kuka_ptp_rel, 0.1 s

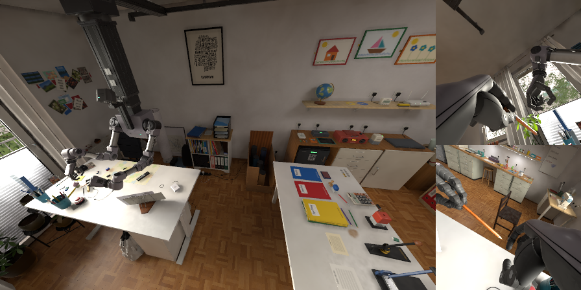R joints 33 4 107 18 -110 9, 561 -233 358, -15 22 -96, 99 10 -13, 8, tips 16 30 109, 22 63 110, 5 43 74, -11 40 66, -27 37 59. L joints 29 -9 80 91 -68 -65, 595 -66 382, 16 -92 -36, -24 32 -92, 0, tips 15 -38 124, 21 -52 126, 5 -52 125, -12 -41 60, -27 -38 54. Torso joints 654. Base. Camera 1076 1164 1220, -79 -24 -57, -26 96 -6

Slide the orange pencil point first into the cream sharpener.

R: PTP_REL {A1 -3.42, A2 3.67, A3 2.88, A4 3.44, A5 2.18, A6 -2.42}
L: PTP_REL {A1 -1.91, A2 0.93, A3 4.70, A4 -4.04, A5 1.85, A6 5.54}
L: SET_thumb({thumb_x 1.2, thumb_y -1.3, thumb_z -0.6})
L: SET_index({index_x 0.0, index_y 0.0, index_z -1.0})
L: SET_little({little_x 0.0, little_y -1.0, little_z -0.9})
